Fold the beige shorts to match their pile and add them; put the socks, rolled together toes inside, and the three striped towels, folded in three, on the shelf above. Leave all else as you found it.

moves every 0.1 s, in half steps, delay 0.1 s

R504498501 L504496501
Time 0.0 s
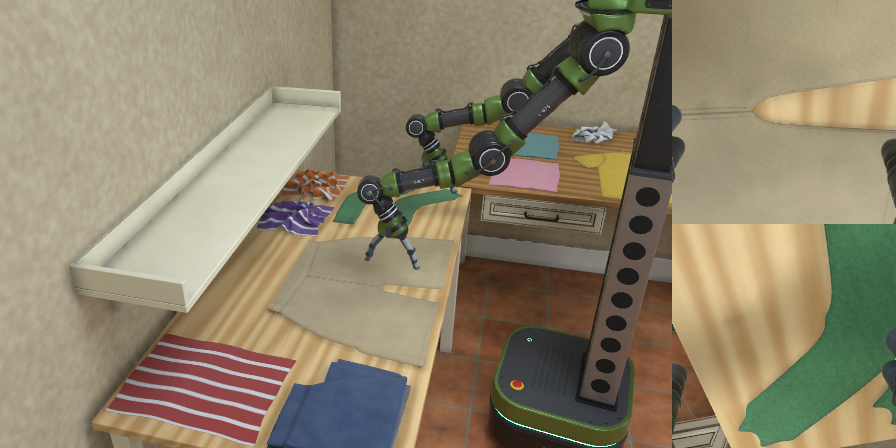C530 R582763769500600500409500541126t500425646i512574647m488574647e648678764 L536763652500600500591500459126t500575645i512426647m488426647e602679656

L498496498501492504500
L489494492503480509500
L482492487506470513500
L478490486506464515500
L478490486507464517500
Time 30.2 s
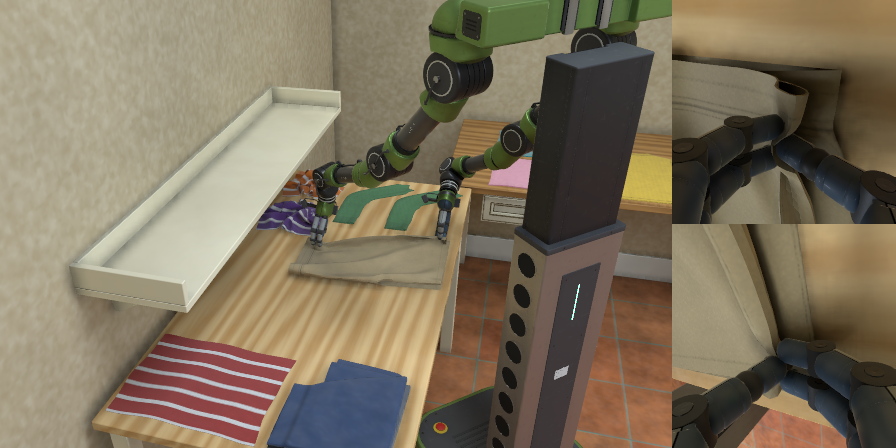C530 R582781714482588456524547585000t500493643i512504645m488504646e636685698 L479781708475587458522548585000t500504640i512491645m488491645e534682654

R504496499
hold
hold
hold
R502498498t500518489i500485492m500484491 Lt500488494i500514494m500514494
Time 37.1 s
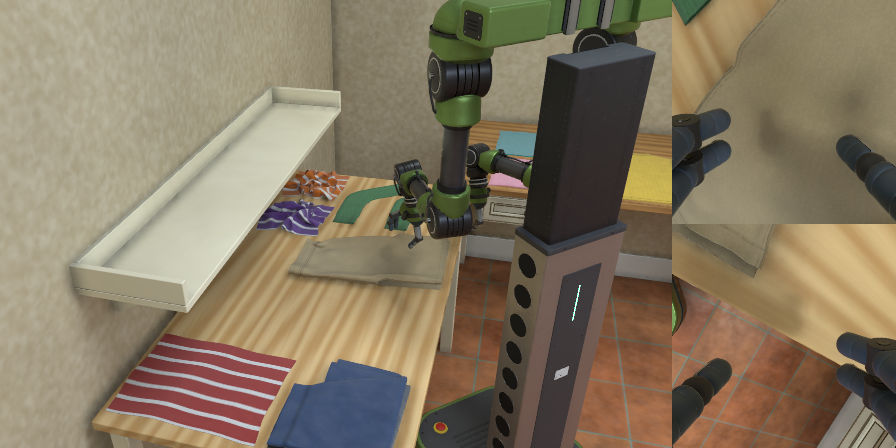C530 R605769720484594530463466586069t500456646i512543647m488543647e667701656 L550769696479592532554539425070t500544645i512457647m488457647e568701606

R510498498508492499500 L529498492496530501500
hold
L507500497
R502500500
hold
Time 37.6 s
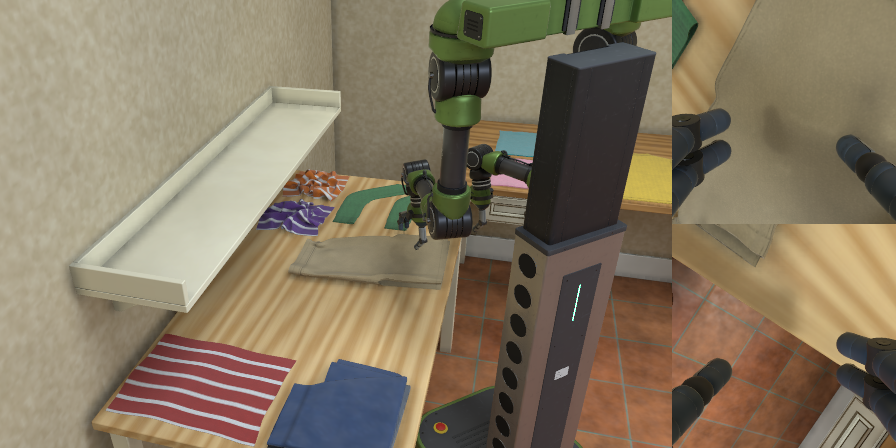C530 R606768720483593534459462583069t500456646i512543647m488542647e669701654 L555769695483593533541537417070t500544645i512457647m488457647e568701606

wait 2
R500500498
L498500498
hold
R500500498
hold
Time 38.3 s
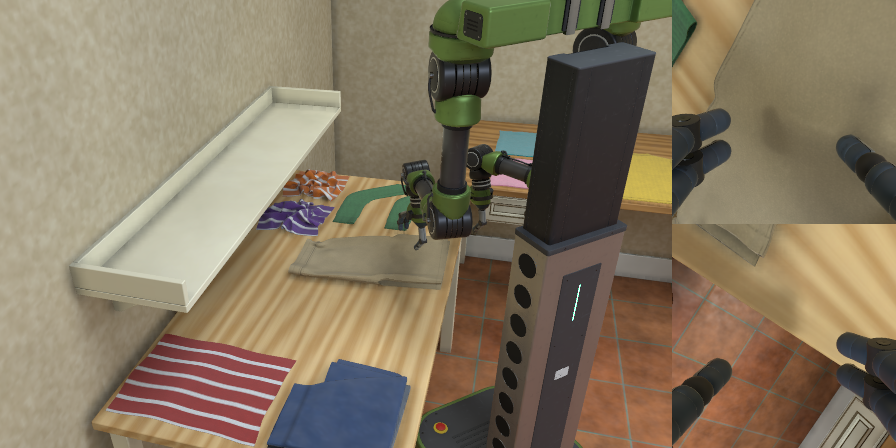C530 R606769720483593534459462583069t500456646i512543647m488542647e668701654 L554769695484593533541537417070t500544645i512457647m488457647e568701606

R500500498
hold
R500496498 L502496498
R500486498e498486502 L502486498e500486500
R500468498e498468502 L500468498e500468500
R500452498e498454502 L500450498e500454500
R502442498e498450502 L500442498e500450500
R502442498e500450502 L500442498e500450500
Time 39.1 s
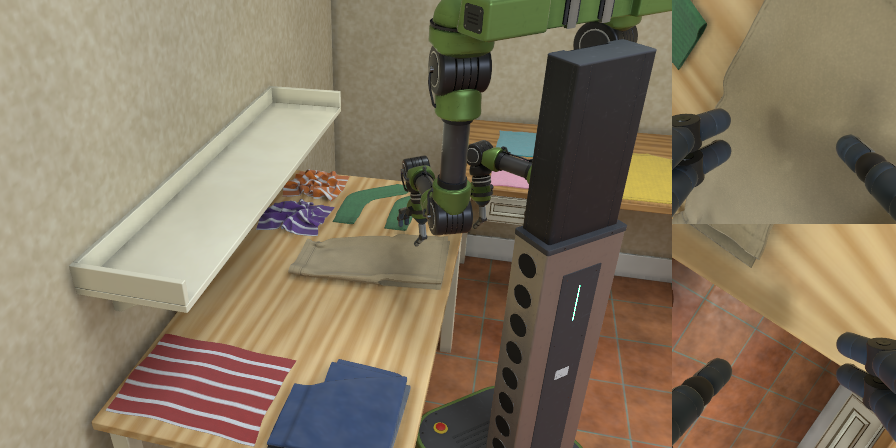C530 R606764720483593534459462583069t500456646i512543647m488542647e668697654 L554764695483593533541537417070t500544645i512457647m488457647e568697606

R502450498e498450502 L500450498e500450500
R500466500e498458502 L500466498e500458502
R500484500
L502496500
hold
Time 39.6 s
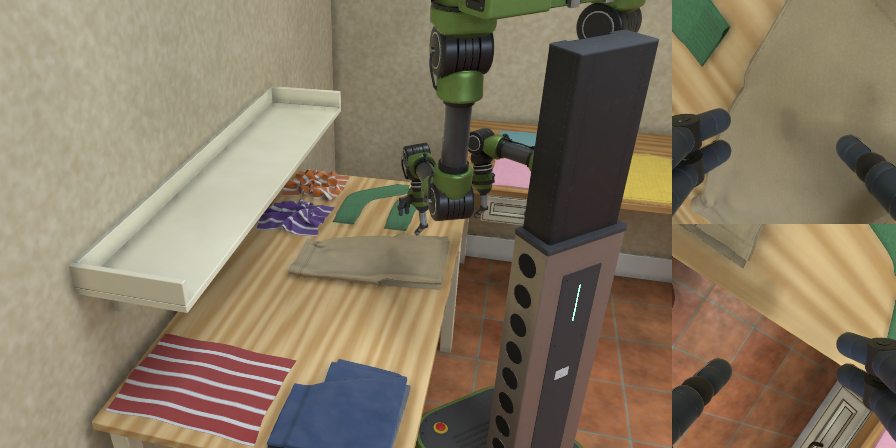C530 R606755720483593534459462583069t500456646i512543647m488542647e668687654 L554755695483593533541537417070t500544645i512457647m488457647e568687606

hold
hold
hold
B501498506
L500498498 B503495516
B505491527
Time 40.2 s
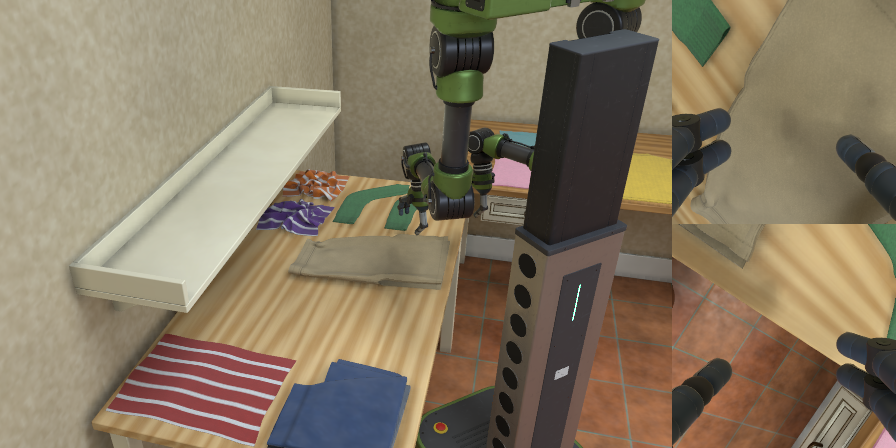C530 R605754720483593534458462583069t500456646i512543647m488542647e668687656 L554755694483593533542537417070t500544645i512457647m488457647e569687606

R502500500 B507487537
B510484547
B512482556
B513480564
B514478570
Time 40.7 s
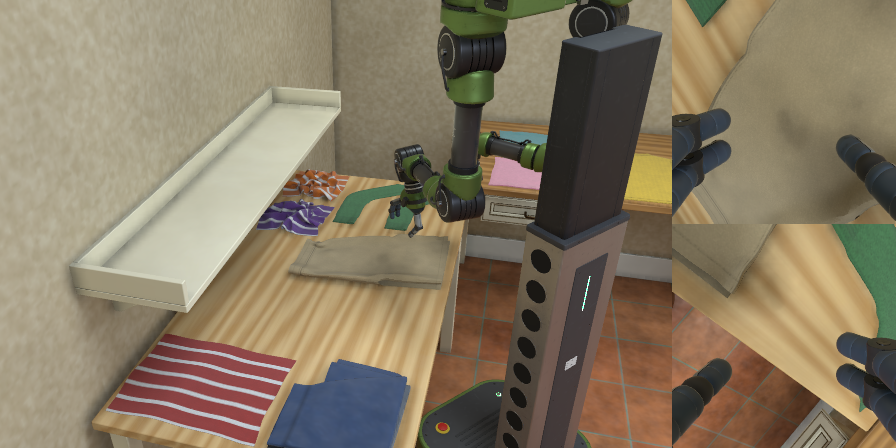C530 R594755723478593531447462576069t500456646i512543647m488542647e666687668 L547755690478593530554537424070t500544645i512457647m488457647e574687604

B515476574
B515475576
B516475578
B516475578
B516476575
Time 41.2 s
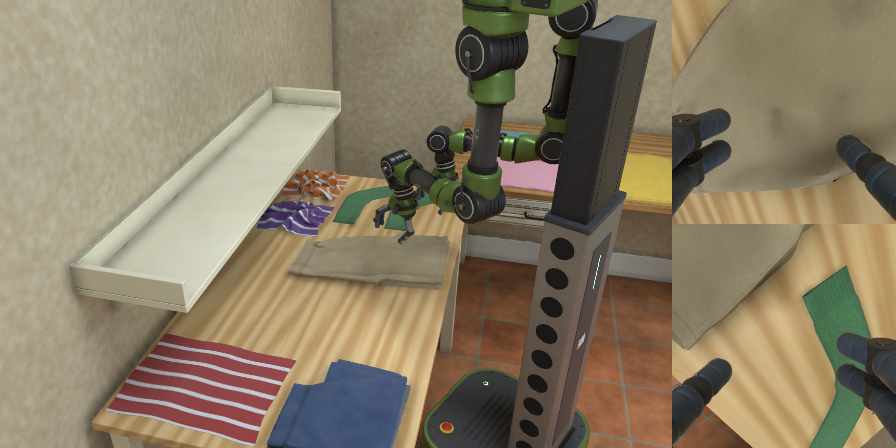C530 R570755723470593522426462556069t500456646i512543647m488542647e653687695 L535755677470593522575537445070t500544645i512457647m488457647e589687604

B515477571
B513479566
B511481560
B510484551
B508486542
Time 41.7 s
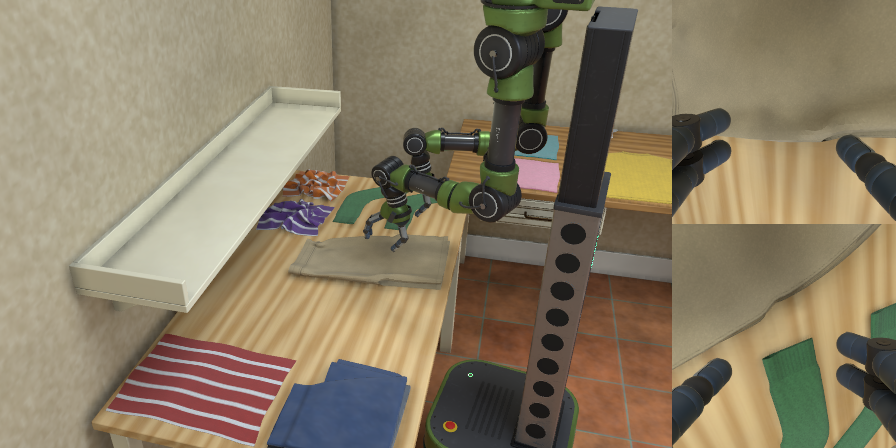C530 R552755718465593514415462537069t500456646i512543647m488542647e642687709 L529755666466593514585537463070t500544645i512457647m488457647e597687606

B506489531
B504493520
B502497509
hold
hold
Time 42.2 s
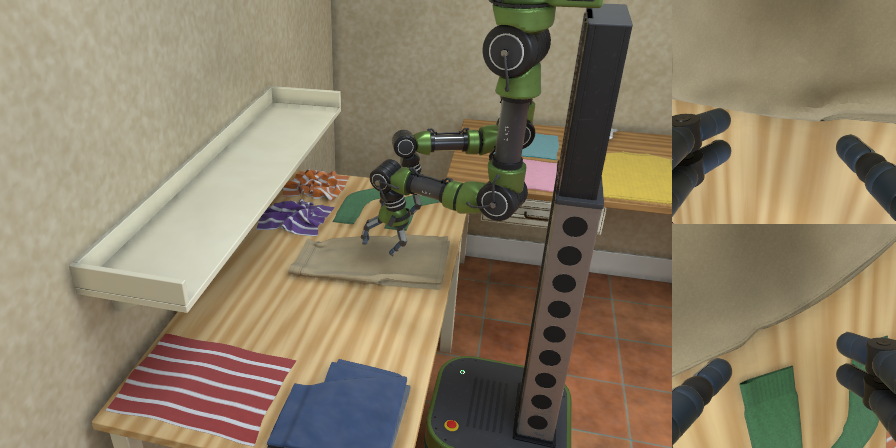C530 R544755715464593511412462528069t500456646i512543647m488542647e635687715 L527755660465593511589537472070t500544645i512457647m488457647e601687608

hold
hold
hold
R496516499497500493500t500497500i500503500m500503500 L498516502497500493500t500502500i500498500m500498500
R491534495496498485500t500492500i500508500m500508500 L495532503496500485500t500508500i500492500m500492500
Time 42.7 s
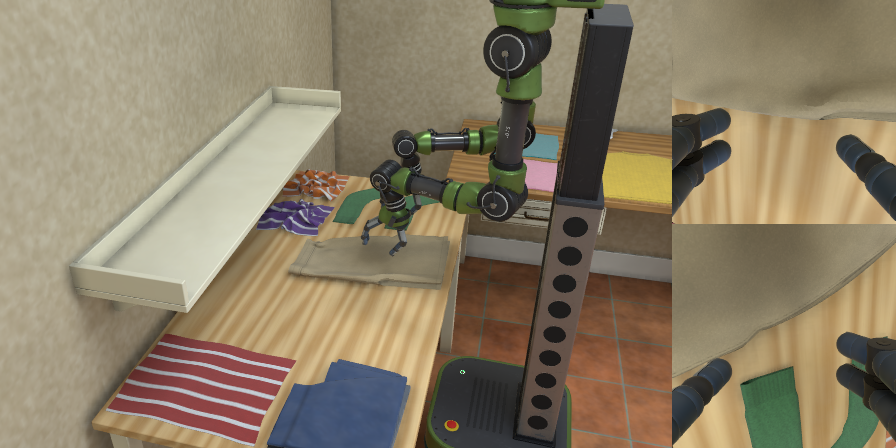C530 R545755715464593511412463528070t500456646i512543647m488543647e634687715 L527755660465593511589537472070t500544645i512457647m488457647e600687609

R485546492495498479500 L493544503495498481500
R483548491493498479500 L491548505493498479500
R483548491493498479500 L491548505493498479500i500498500
R485548492493498479500 L491548505493498479500
R487548492493498479500 L493546503493498479500
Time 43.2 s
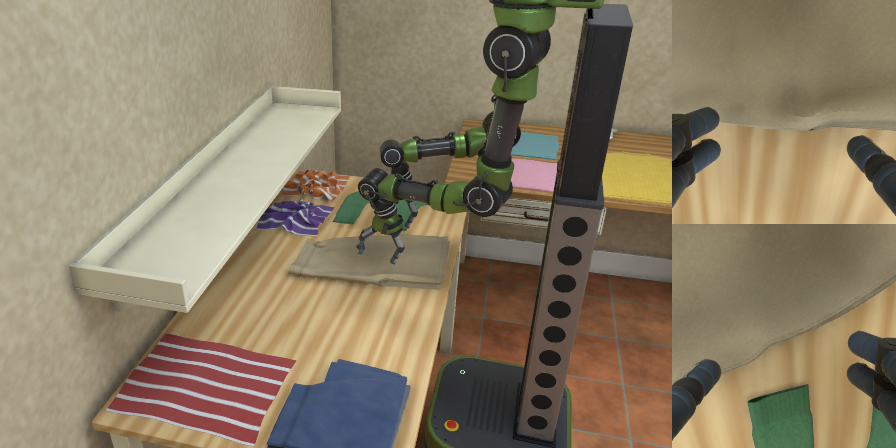C530 R542764713477597507407476528084t500449646i512550647m488550647e622687715 L526764661477597507593524472085t500551645i512450647m488450647e592687615

R487546492493498479500 L493546503495500479500
R489540494495500483500 L495540503497500483500
R492532497496500485500 L495532503496500485500
R496526497498500490500 L498528502496500489500
R498524498498500490500 L498524502498500490500
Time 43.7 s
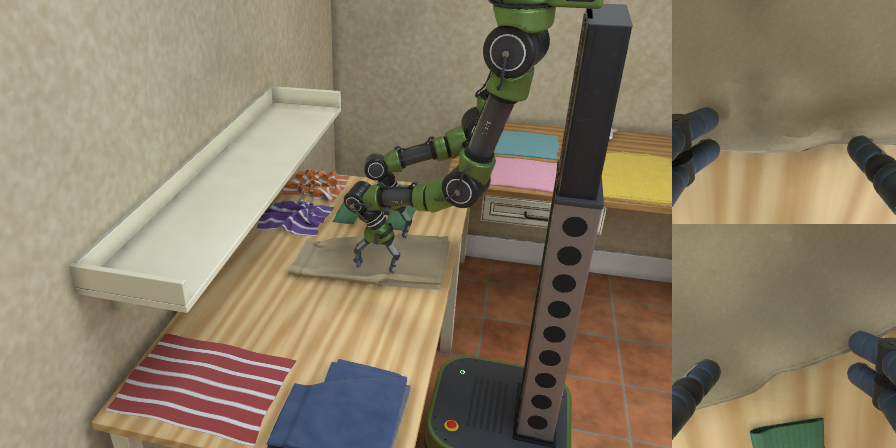C530 R539775712493600502404493528085t500448646i512550647m488550647e604683715 L524775662493600502596507472085t500551645i512450647m488450647e578684623

R498526500498500490500 L500526500498500490500
R498524500498500490500 L500524502498500490500
R500516500497500493500 L500516502
hold
hold
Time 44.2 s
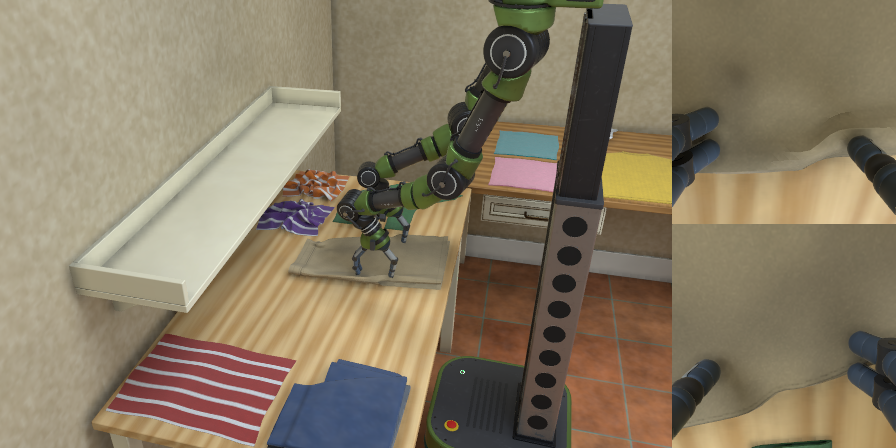C530 R538780712500600500404500528085t500448646i512550647m488550647e596680715 L524780662500600500596500472085t500551645i512450647m488450647e571681627

hold
hold
hold
hold
R500500500 L500500500
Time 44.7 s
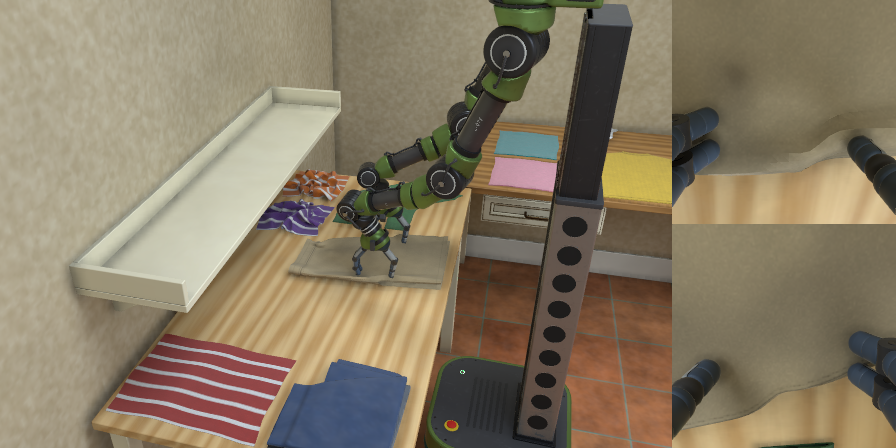C530 R538780712500600500404500528085t500448646i512550647m488550647e596680715 L524780662500600500596500472085t500552645i512450647m488450647e571681627

R500502500 L500502498
R502502498 L502504498
R502504498 L502504498
R502504498 L502504500
R502504500 L502504500
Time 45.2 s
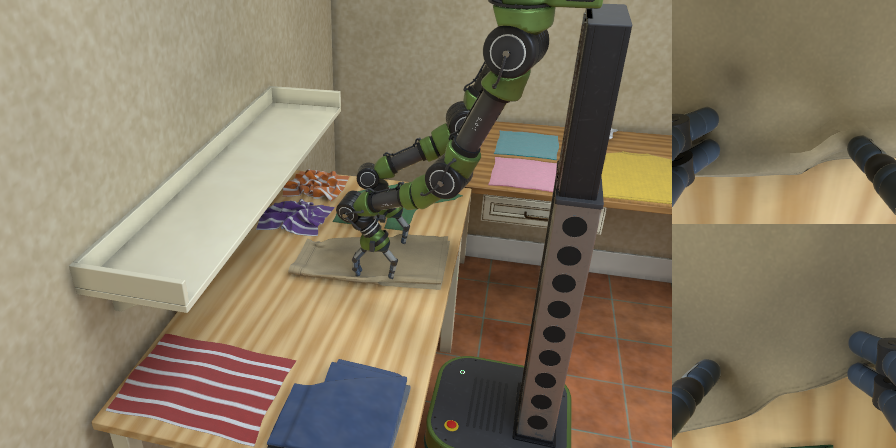C530 R538781711500600500404500528085t500448646i512550647m488550647e595679715 L524781662500600500596500472085t500552645i512450647m488450647e570681628

R502504500 L502504500
R502504500 L502504500
Rt500502500i500499500m500499500 L502504500t500496500i500502500m500502500
Rt500508500i500494500m500494500 L502506498t500491500i500506500m500507500
R502500500t500502500i500498500m500499500 L502506498t500485500i500511500m500511500
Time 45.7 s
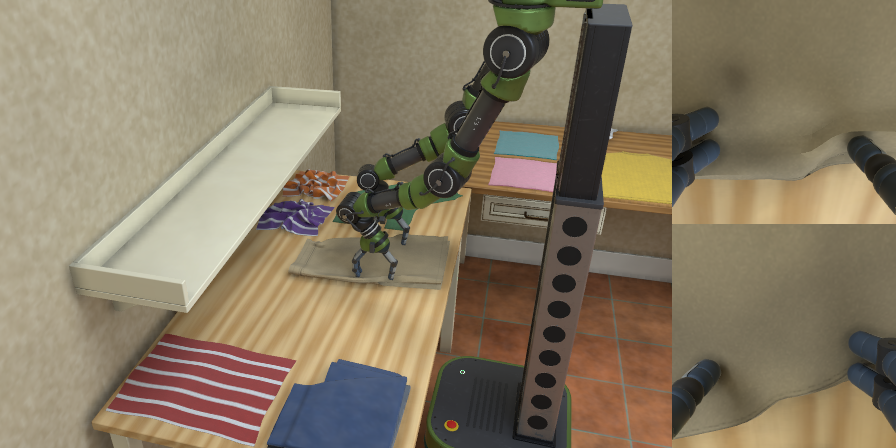C530 R538782712500600500404500528085t500449646i512550647m488550647e594679715 L524782662500600500596500472084t500551645i512450647m488450647e570680628

R502502500t500509500i500493500m500493500 L502504498t500487500i500510500m500511500
R502504500t500513499i500489499m500489499 L502504498i500508500m500509500
Rt500509499i500492499m500492499 Lt500495500i500507500m500507500
R502504498t500506499i500493499m500493499 Lm500506500
R502504498t500504500i500495500m500495500
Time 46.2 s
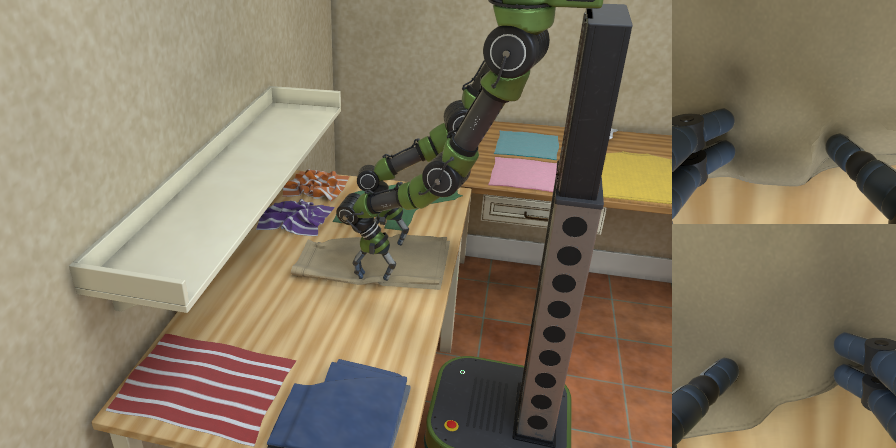C530 R538783712500600500404500528060t500462645i512540646m488540646e593678715 L524783662500600500596500472059t500536645i512460647m488460647e569680629

R502504498t500503500 L504504499i500504500
R502504500t500502500 Lt500499500
hold
hold
Li500502500
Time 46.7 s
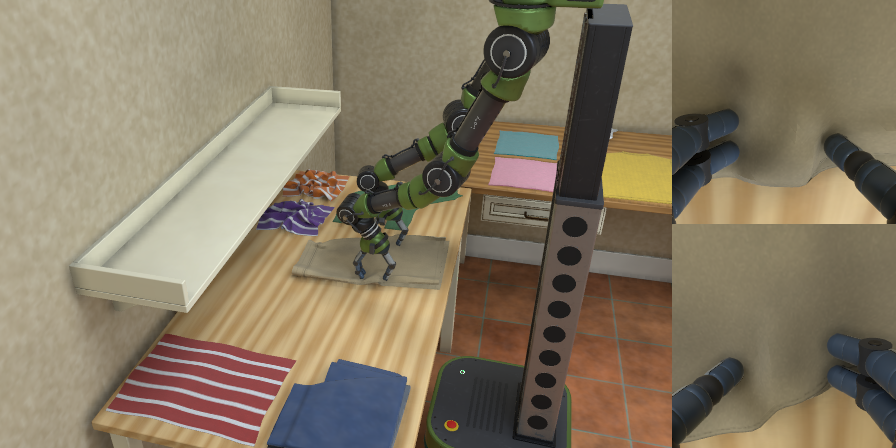C530 R538783712499600500404499528055t500464645i512536646m488536646e592678715 L524783662499600500596501472056t500536645i512462647m488463647e569680629

Rt500500501 Lt500501500m500502500
Rt500499500i500500501m500500501 Li500501500m500501500
Rt500495501i500504501m500504501 Lt500505500i500498500m500497500
Rt500491500i500508500m500508500 L504502499t500509500i500494500m500493500
Rt500490500i500509500m500509500 Lt500510500i500492500m500492500
Rt500491500i500510500m500510500 Lt500509500i500492500m500492500
Rt500493500i500509500m500509500 Lt500507500i500493500m500493500
Rm500508500 Lm500494500
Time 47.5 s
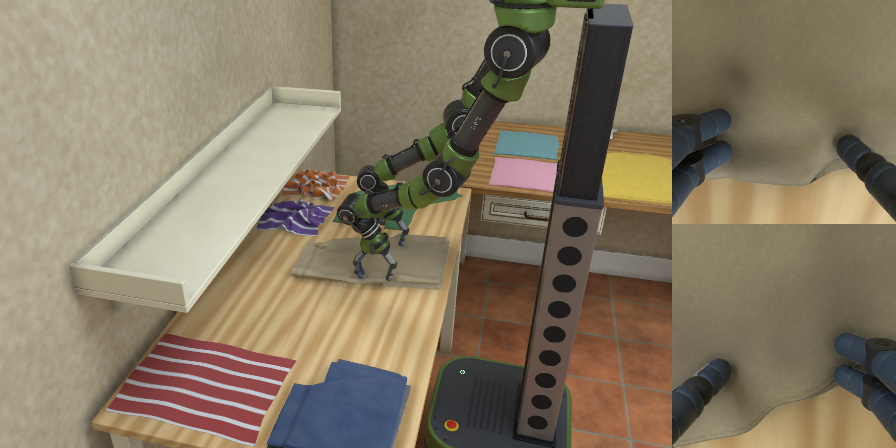C530 R538783712499600500404499528071t500455646i512543646m488542646e593678715 L524783662500600500596500472073t500546645i512456646m488456646e569680629

Ri500506500m500507500 Li500496500
Rt500501500i500499501m500499501 Lt500498500i500502500m500502500
Rt500506500i500495501m500494501 L502504498t500490500i500508500m500507500
Rt500511499i500491500m500490500 Lt500484499i500513500m500512500
Rt500512499i500490499m500490499 Lt500483498i500514499m500514499
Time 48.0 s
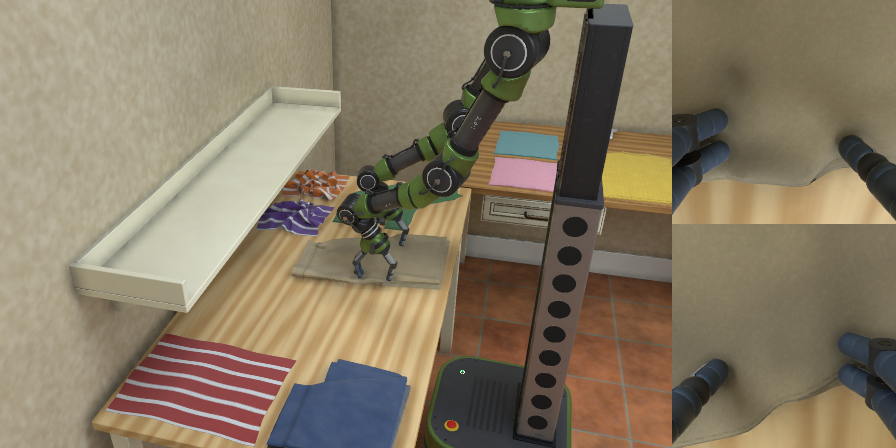C530 R538783712499600500404499528067t500458645i512541647m488542647e592678715 L524783662500600500596500472064t500540645i512459646m488459646e569680629

Rt500515498i500487499m500486499 L502502498t500485498i500514499m500514499
Rt500510499 Lt500491499
Rt500506500i500494500m500493500 Lt500496500i500506500m500506500
R506504499t500498500i500500501m500500501 L504502499t500503501i500499501m500499501
Rt500492501i500505501m500506501 Lt500509501i500494501m500493501
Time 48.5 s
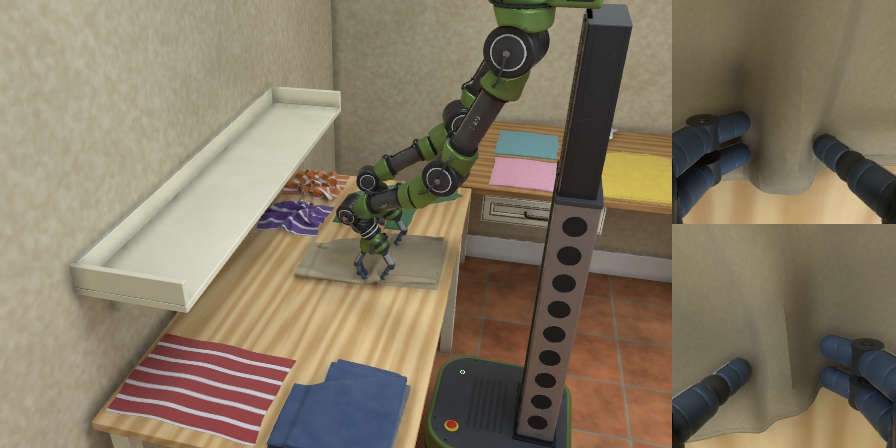C530 R538783712499600500404499528045t500470644i512532646m488531646e592678715 L524783662500600500596500472041t500529644i512470646m488470646e569680629

Rt500491501i500506501m500507501 Lt500511501i500492501m500492501
Rt500492502i500507501m500508501 Lt500510501i500492501m500491501
Rt500494501i500507501m500507501 Lt500508501i500493501m500492501
R502502500i500507501m500507501 Li500494501m500493501
Rt500497500 Li500495500m500494500
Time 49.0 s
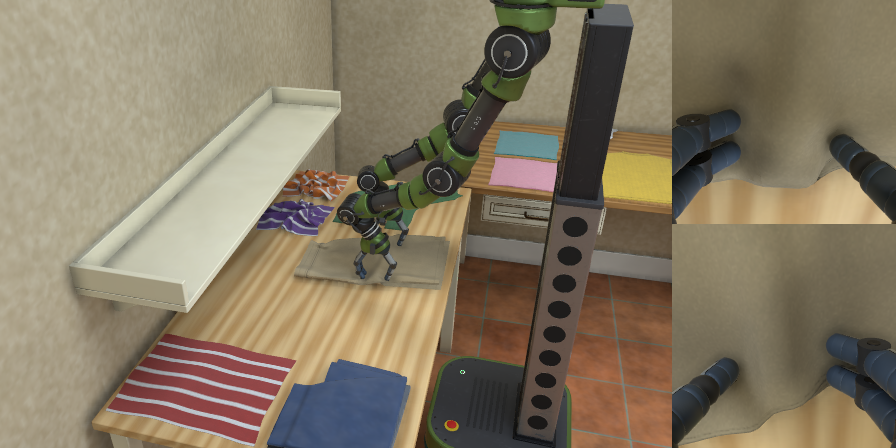C530 R538783711499600500404499528060t500460646i512537646m488537647e592678715 L524783662500600500596500472061t500541645i512463647m488463647e569680629

R504504501t500502500i500499500m500499500 Lt500498500i500501500m500501500
Rt500508499i500493499m500493499 L502504498t500490499i500508499m500508499
Rt500515497i500488498m500488498 Lt500482497i500515498m500515498
Rt500518496i500486498m500486498 Lt500478495i500518497m500517497
Rt500517496i500486498m500486498 Lt500481495i500516497m500516497
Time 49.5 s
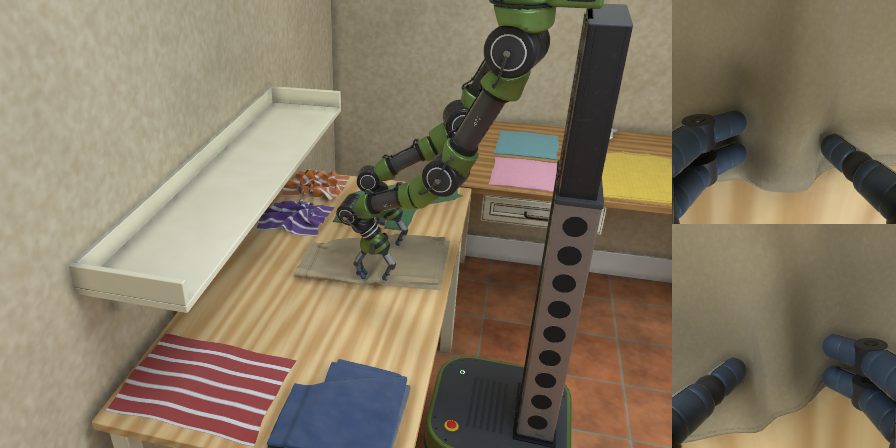C530 R538784712499600500404499528040t500472643i512529645m488529645e592678715 L524783662500600500596500472036t500526643i512473645m488473645e568680629

R504502499t500509499i500491499m500491499 Lt500491498i500510499m500510499
R504502499t500502501i500495500m500495500 Lt500498502i500505501m500505501
R504502499t500498502i500498501m500498501 L502502498t500502503i500501502m500502502
Lt500502502m500501501
R504504499t500497501i500500501m500500501 L504504499m500501501
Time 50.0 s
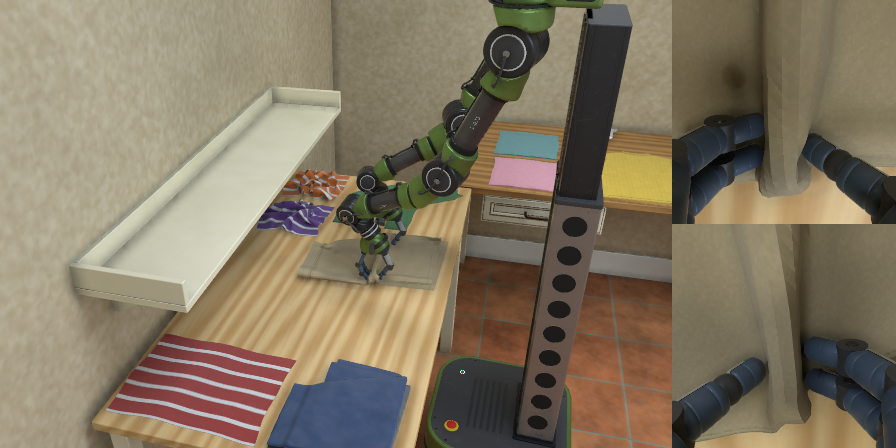C530 R538784712499600500404499528025t500479643i512521645m488521645e592678715 L524783662500600500596500472022t500520643i512481645m488480645e568680629

Rt500498501i500500501m500500501 Lt500502501
Rt500497501m500501501 Li500500501m500500501
Ri500501501 Lt500503502i500499501
Rt500497501
Lt500502501
hold
Rm500502501
Ri500502501
Rt500503500i500498500m500498500 Lt500499500i500502500m500502500
R506504499t500510497i500492498m500492498 L504504499t500495499i500504499m500504499
Rt500518493i500486496m500486496 Lt500493498i500506499m500506499
Rt500517493i500486496m500486496
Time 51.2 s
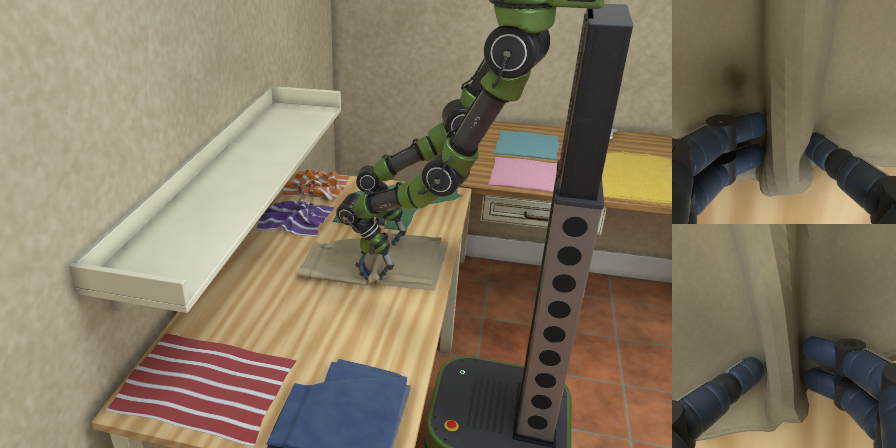C530 R538784711499600500404499528023t500480644i512520645m488519645e592678715 L524783662500600500596500472023t500521644i512481646m488481646e568680629

Rt500514494i500487496m500487496 L504502499t500490497i500509498m500510498
R504502501t500509498i500491498m500491498 Lt500487496i500511497m500511497
Rt500506499i500493499m500494499 L505504497t500489496
Rt500504500i500495500m500495500 Lt500493498i500507498m500507498
R504504501t500502500i500497500m500497500 Lt500498500i500504500m500504500
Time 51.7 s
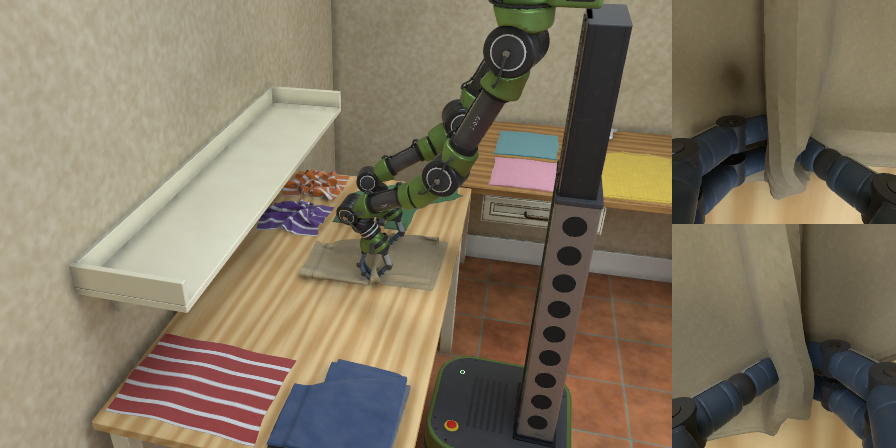C530 R538784711500600500404500528005t500489641i512511644m488511644e592678715 L524783662500600500596500472007t500512642i512488644m488488644e569680629

Rt500500501i500499500m500499500 Lt500501501i500502500m500502500
Rt500502500i500498500m500498500 Lt500497499i500504499m500504499
Rt500502500 Lt500496499
Rt500507497i500494498m500494498 Lt500491496i500509497m500509497
R506504501t500513494i500489496m500489496 Lt500485493i500513495m500514495
Rt500516492i500486494m500487494 Lt500483492i500515494m500515494
R504502499t500517492m500486494 Lt500483492i500515494m500515494
Ri500486495 Li500515494
R504504501
R504504501
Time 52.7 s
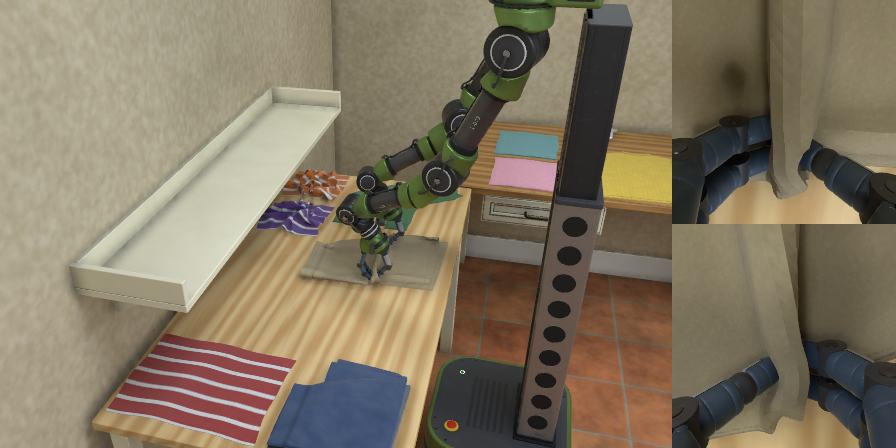C530 R538784711500600500404500528003t500489642i512509644m488509644e592678715 L524783662500600500596501472004t500511642i512489644m488490645e568680629

Ri500486494 L505504497t500483492
Li500515494
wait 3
R504486501503500505500 L505488497499500504500
R504470501505500509500 L505472497501500508500
R506456501504500513500t500517491 L505460497504500513500m500515493
R506452499504500515500m500486494 L503454496504500515500i500516493
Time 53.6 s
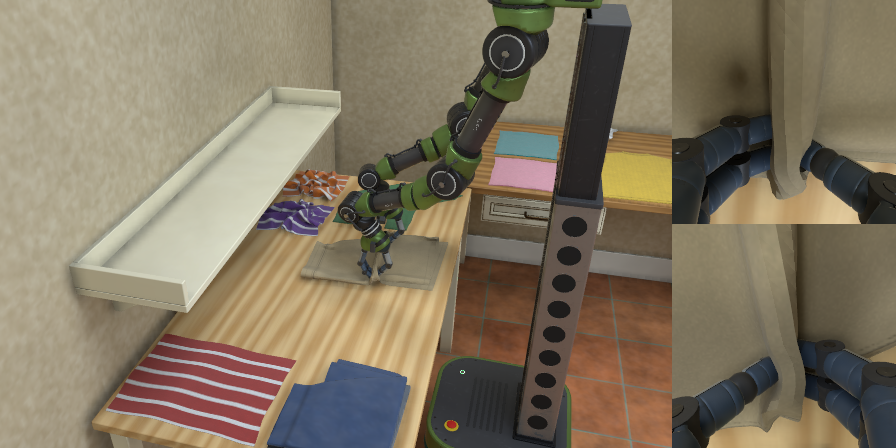C530 R538781712497600501404496528002t500490642i512509644m488509644e596680715 L524781662497600501596503472003t500510642i512489645m488490645e572682627

R506452499505500517500 L503452496503500517500
R504452501506500515500 L502452498504500515500
R502452500506500515500 L502454498504500515500t500483491
R500452502504500515500 L500454498504500515500
R502452500504500515500 L500454498504498515500
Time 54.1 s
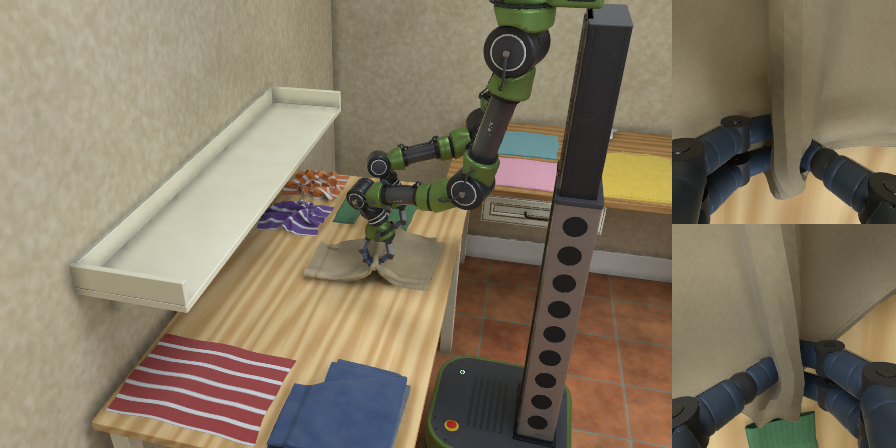C530 R538770712485599505405484528002t500490642i512509644m488509644e611685715 L524770662485599504595515472003t500510642i512490645m488490645e583685620

R502456500504500515500 L500456498504498515500
R504470501 L502470498
R502484500t500517492
hold
hold
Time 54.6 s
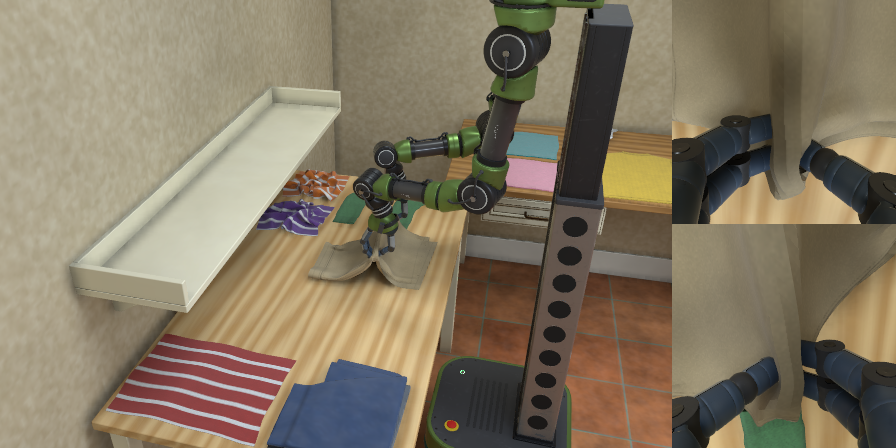C530 R538763712477597507407476527002t500490642i512509644m488509644e619686714 L523763662478597506594523473003t500510642i512489645m488490645e590687616

Ri500486494
hold
hold
R502480502503500509500 L502478498503500509500
R500460502506500515500 L500458500506502515500
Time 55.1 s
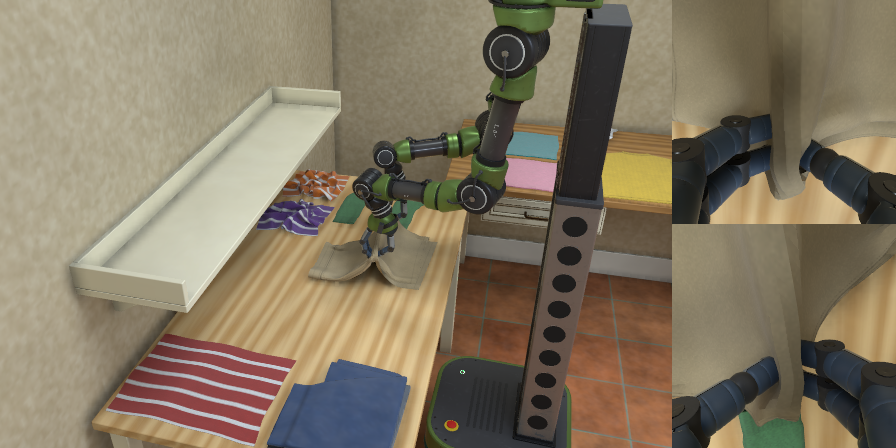C530 R538762712476597507407475527002t500490642i512509644m488509644e619686714 L523763662477597506593524473003t500510642i512489645m488490645e590687616

R500446502507500519500 L498444500507502521500
R500444502507500521500 L498442500507500521500
R498444502507500521500 L498442500507500521500t500483492
R498444502507500521500t500517491 L496442499507500521500
R498444502507500521500 L496444499507500521500
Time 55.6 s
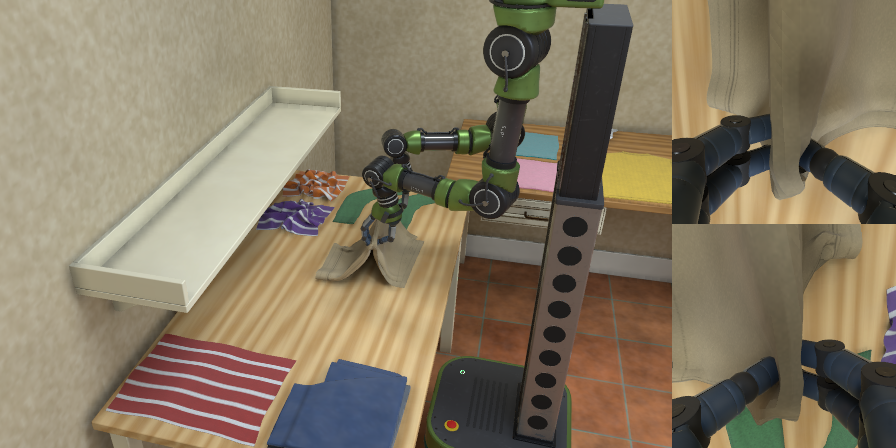C530 R537751712463592511411461526002t500490642i512509645m488510645e627687714 L522751662463592511589538474003t500510642i512489645m488490645e597687611

R498442502507500521500 L496442501507500521500
R498444502507500521500 L498442500507500521500
R496442501507500521500 L496440499507500523500
R493440503505500519500 L494438501505500521500
R491436505505500519500 L491436503505500519500m500516493
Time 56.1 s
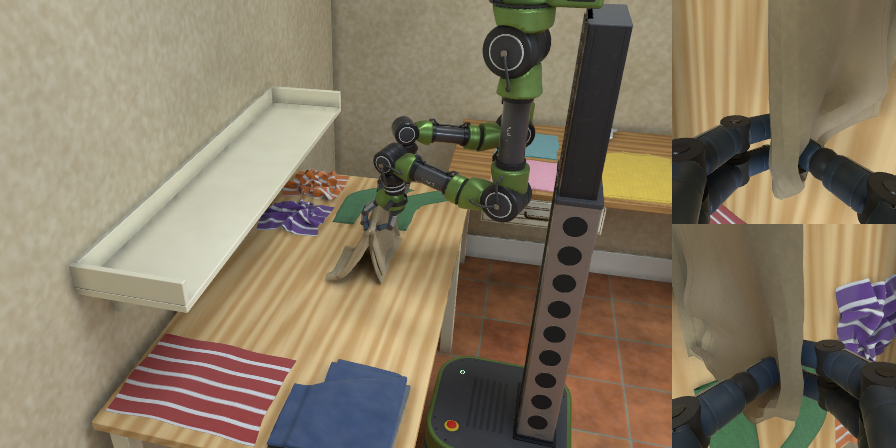C530 R535739713449585515419447523002t500490642i512509645m488510645e635687715 L521739663449585515581553476003t500509642i512489645m488490645e603687607

R489434504505500517500 L488434502505500517500
R487434504505500517500m500485493 L486434502505500517500
R487432504505500517500 L486432502505500517500
R487432506505500517500 L487432504503500517500
R487432504505500517500 L488432502503500517500
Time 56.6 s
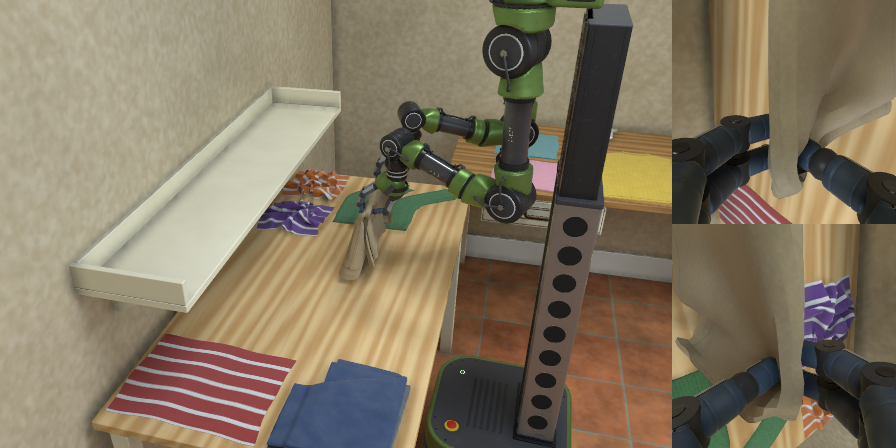C530 R531723714438576518427435521002t500490642i512509645m488510645e637687715 L517723664438576519573565479003t500509642i512489645m488490645e605687605

R487432504505500517500 L488432502505500517500
R487432504505500517500 L488432502505500517500
R487436504505500517500 L488436502505500517500
R491454503 L491454503
hold
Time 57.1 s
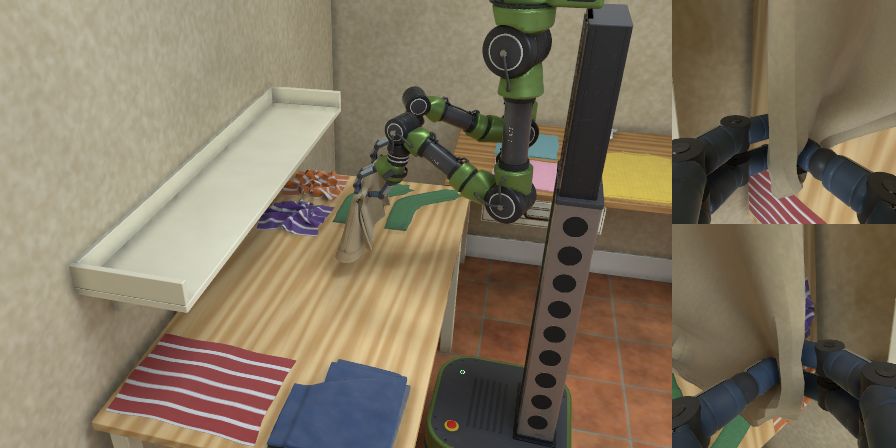C530 R528710714430568521435427518002t500490642i512509645m488510645e637687715 L514710664430568521565573481003t500509642i512489645m488490646e605687605

hold
hold
hold
hold
hold
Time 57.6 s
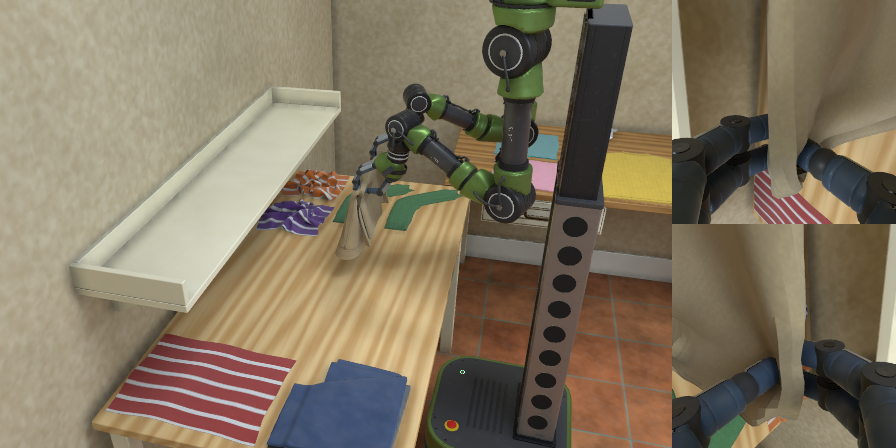C530 R528708715429567521435426518002t500490642i512509645m488510645e637687715 L513708665429567521564574481003t500509642i512489645m488490646e605687605

hold
hold
hold
hold
hold
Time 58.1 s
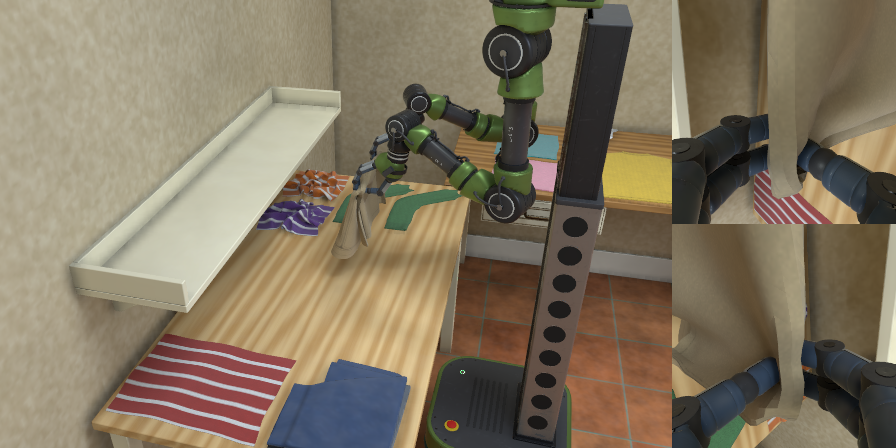C530 R528708715429567521436426518002t500490642i512509645m488510645e637687715 L513708665429567521564574481003t500509642i512489645m488490646e605687605

hold
hold
hold
hold
hold
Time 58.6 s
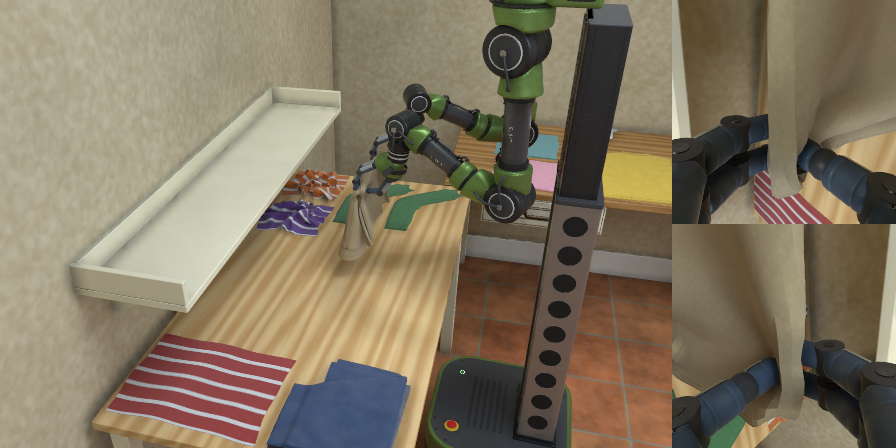C530 R528708715429567521436426518002t500490642i512509645m488510645e637687715 L513708665429567521564574481003t500509642i512489645m488490646e605687605

hold
hold
hold
hold
hold
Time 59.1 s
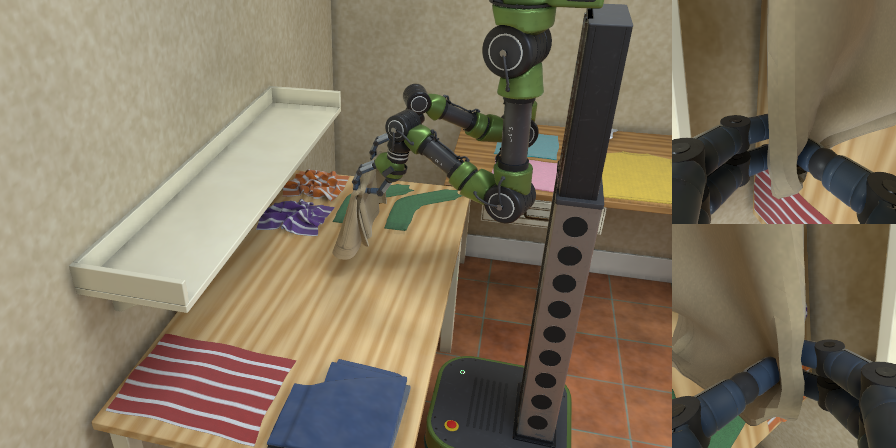C530 R528708715429567521436426518002t500490642i512509645m488510645e637687715 L513708665429567521564574481003t500509642i512489645m488490646e605687605

hold
hold
hold
hold
hold
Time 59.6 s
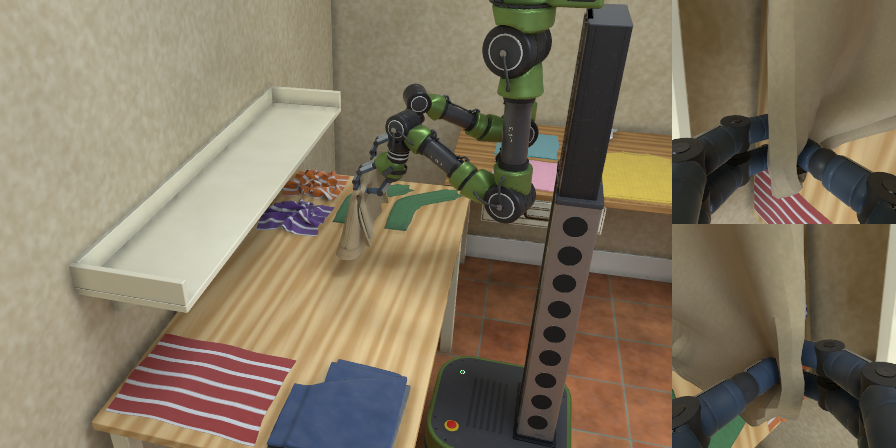C530 R528708715429567521436426518002t500490642i512509645m488510645e637687715 L513708665429567521564574481003t500509642i512489645m488490646e605687605

hold
hold
hold
hold
hold
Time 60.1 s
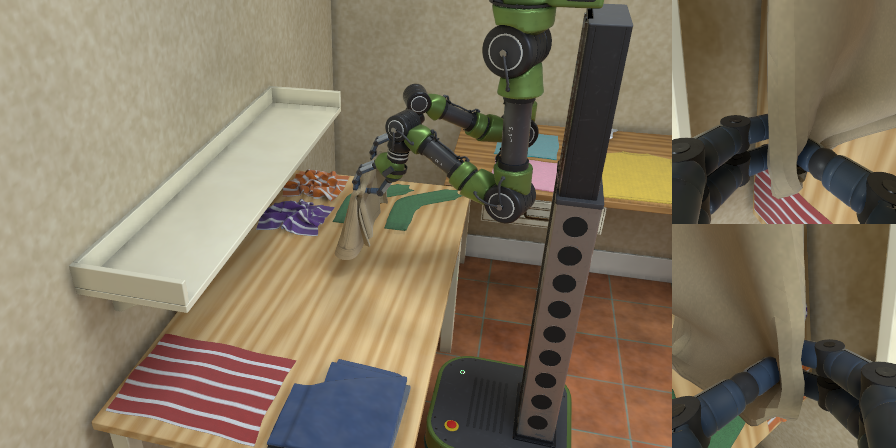C530 R528708715429567521436426518002t500490642i512509645m488510645e637687715 L513708665429567521564574481003t500509642i512489645m488490646e605687605

hold
B499503500
B498509500
R502498498 B496516501
B494521501
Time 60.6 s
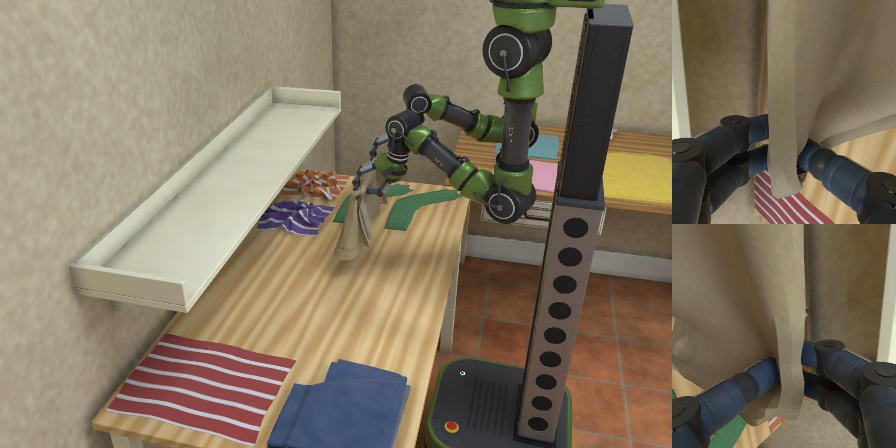C530 R528708713429567521436426518002t500490642i512509645m488510645e637687713 L513708663429567521564574481003t500509642i512489645m488490646e605687603

B493527501
B492532501
B490537501
B489542501
B488547502
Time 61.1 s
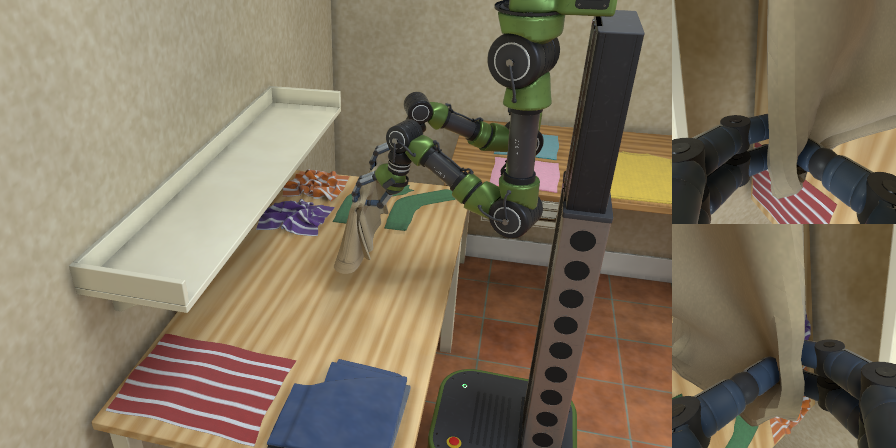C530 R527708694429567521435426518002t500490642i512509645m488510645e636687697 L512708644429567521564574481003t500509642i512489645m488490646e604687587

B487551502
B486555502
B485558502
B484561502
B483564502
